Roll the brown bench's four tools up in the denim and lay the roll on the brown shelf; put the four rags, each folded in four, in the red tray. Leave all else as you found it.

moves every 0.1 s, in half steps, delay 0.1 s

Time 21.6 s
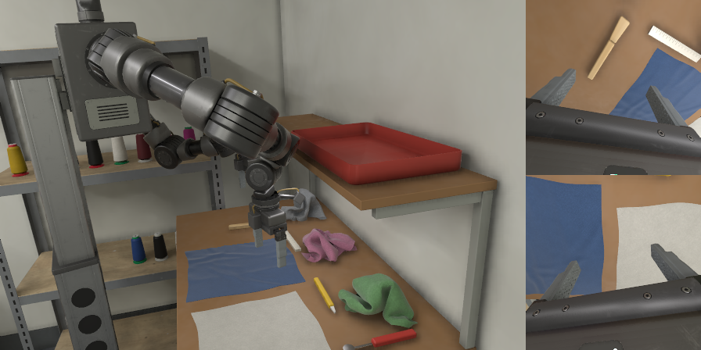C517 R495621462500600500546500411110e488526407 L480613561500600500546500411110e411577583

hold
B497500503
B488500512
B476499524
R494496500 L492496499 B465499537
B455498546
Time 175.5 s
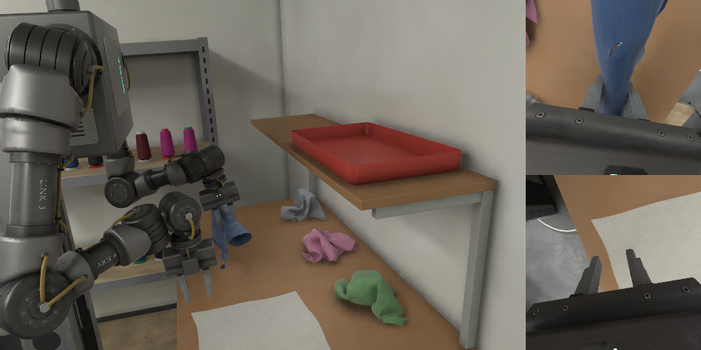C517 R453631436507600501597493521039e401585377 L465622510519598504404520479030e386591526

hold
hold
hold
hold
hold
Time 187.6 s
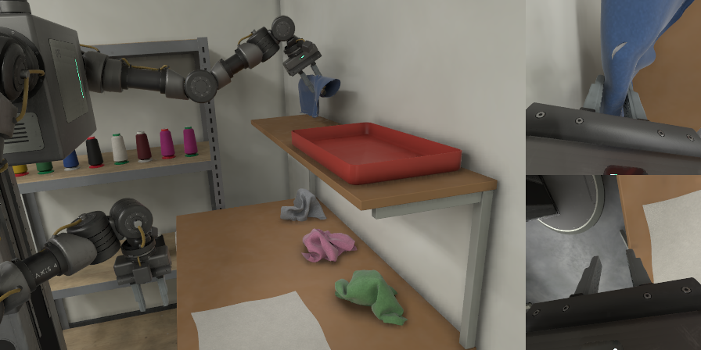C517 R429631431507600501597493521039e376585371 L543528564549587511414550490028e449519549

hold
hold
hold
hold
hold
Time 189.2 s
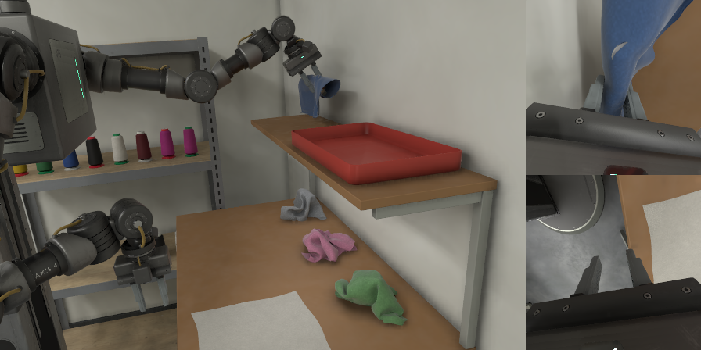C517 R429631431507600501597493521039e376585371 L543528564549587511414550490028e449519549

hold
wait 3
L502506500500500502500
L506516502
L508522505500500504500
L506528504500500504500
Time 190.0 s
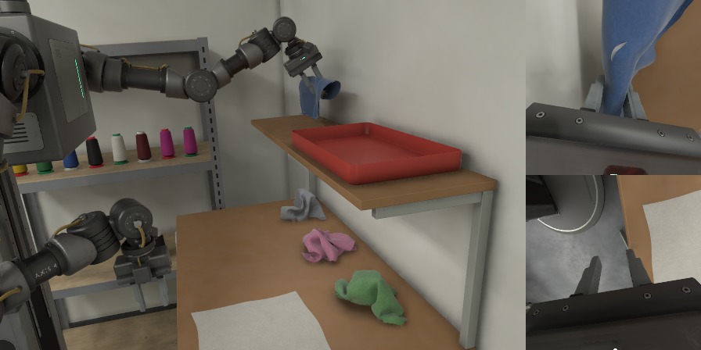C517 R429631431507600501597493521039e376585371 L543530564548587510414549490028e449518549

L502528500500500504500
L496528498498500504500
L486524497498500506500
L478524496498498506500
L474524494498498506500
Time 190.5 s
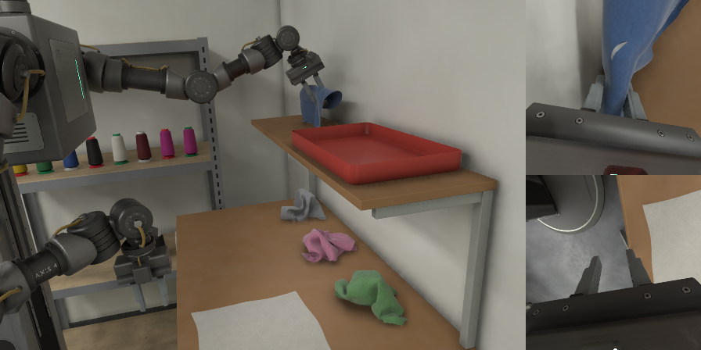C517 R429631431507600501597493521039e376585371 L543537564544589509411545489027e449520549

L472522494498498506500
L472518494500498506500
L472518494500498506500
L470516494
L470516494498500504500
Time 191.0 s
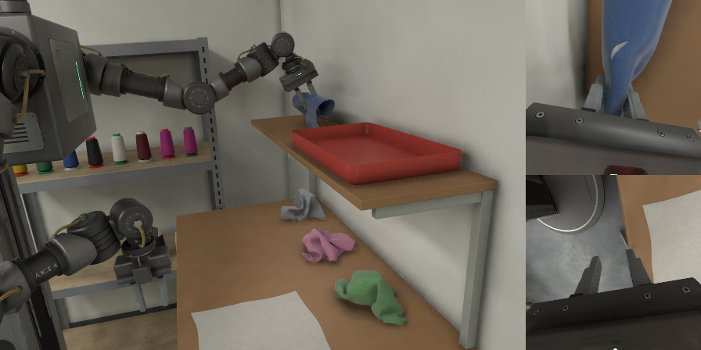C517 R429631431507600501597493521039e376585371 L536543563540591509410541487027e447528548

L468514494498498504500
L470512494500498504500
L474510494500500504500
L482506495
L490502497
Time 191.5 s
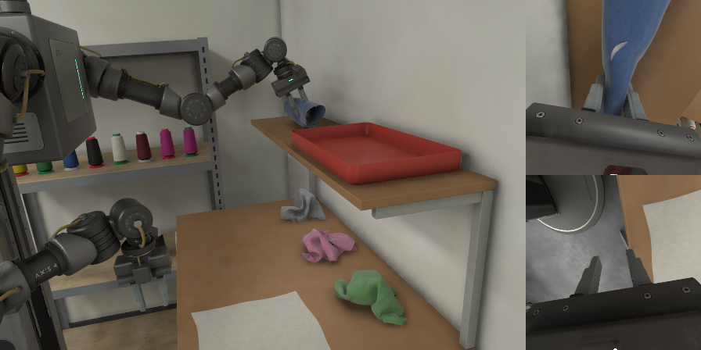C517 R429631431507600501597493521039e376585371 L529547561537593508409538485027e444536545

hold
hold
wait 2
L498498500
L494502498
L490504497500498502500
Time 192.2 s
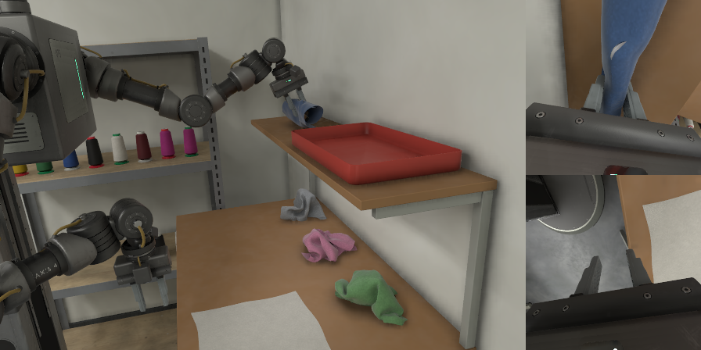C517 R429631431507600501597493521039e376585371 L528547561537593508408537486027e443537545

L488506497
L488506499500500502500
L490506499
L490504499500500502500
L490506497
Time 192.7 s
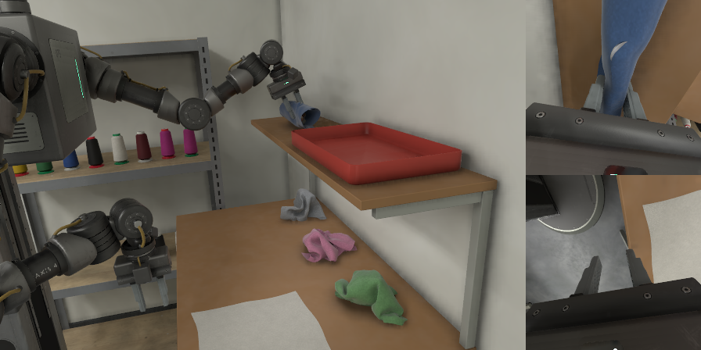C517 R429631431507600501597493521039e376585371 L525549560535593507408536485027e442540544

L488506497500500502500
L488506497
L490506497500500502500
L490506497
L490504497
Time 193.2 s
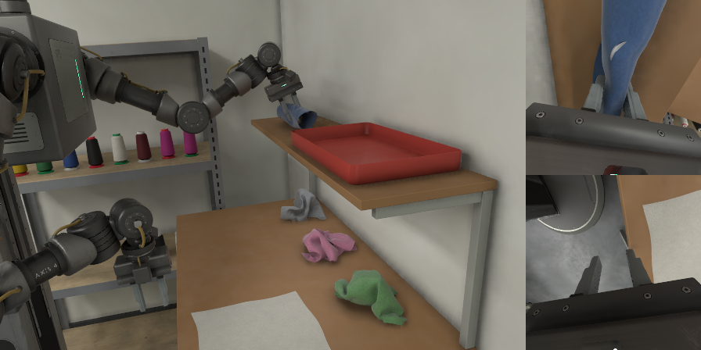C517 R429631431507600501597493521039e376585371 L523551560534594507407535485027e441542543

L490506497500500502500
L488506497
L488506499
L490506499
L490506497500500502500
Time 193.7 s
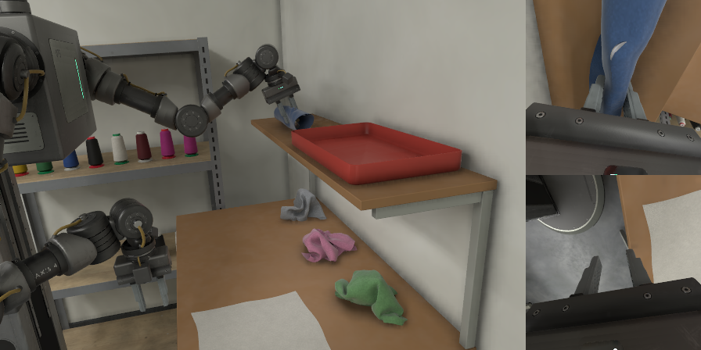C517 R429631431507600501597493521039e376585371 L520552559533594507407534485027e440545542

L490506497
L490506497
L492506497
L494502498
hold
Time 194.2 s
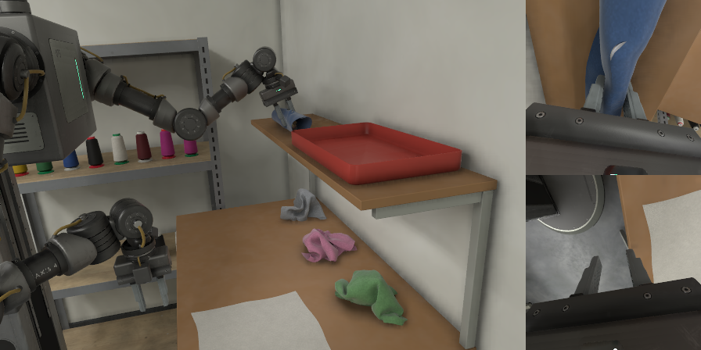C517 R429631431507600501597493521039e376585371 L518554559532594507407533485027e439547541

hold
hold
L500500500
L498502500
L498504500
L498506500
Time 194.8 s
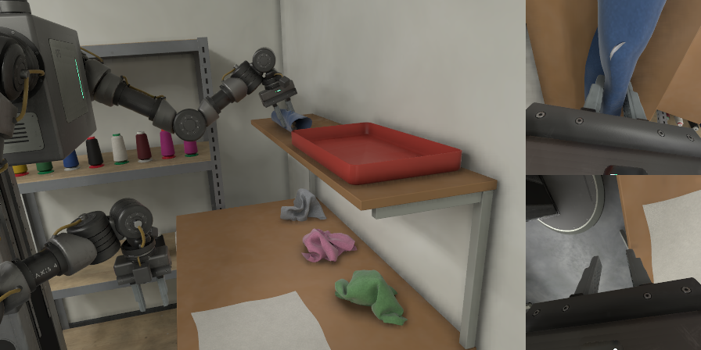C517 R429631431507600501597493521039e376585371 L517555558532594507407533485027e438547541

L498508500
L496508500
L500498500
hold
hold
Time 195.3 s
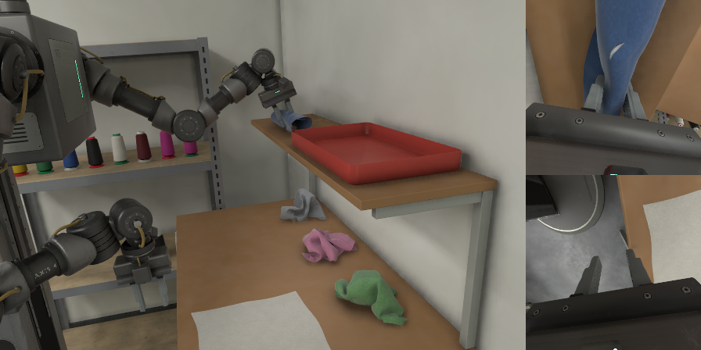C517 R429631431507600501597493521039e376585371 L517555558532594507407533485027e438548541

hold
hold
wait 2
L502500502500500500510
L504500502500500502515
L508498503
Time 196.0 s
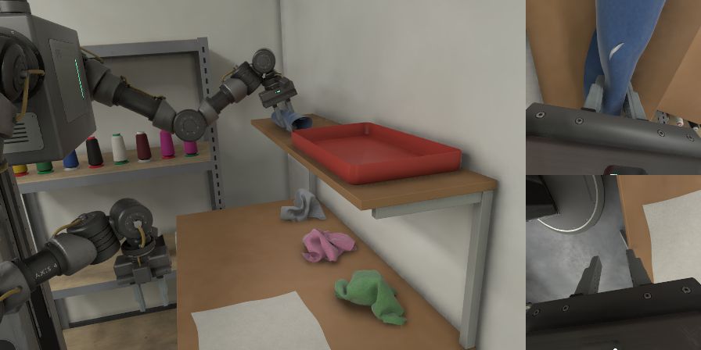C517 R429631431507600501597493521039e376585371 L517555558532594507407533485027e438548541

L510496503500500502521
L510496503
L510496501500500502509
L510496501
L512494503500500502508
